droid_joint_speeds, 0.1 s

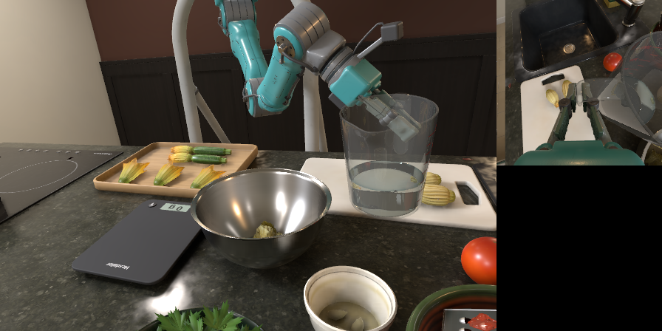R joints -28 56 67 35 -87 -34, 996 527 1063, 16 73 -66, 96 -28 -8, 8. Camera 1556 469 1243, -86 -33 -40, -32 94 -10

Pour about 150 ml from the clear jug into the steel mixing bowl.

[-0.08, -0.07, 0.35, -0.29, 0.01, 0.88, 0.99]
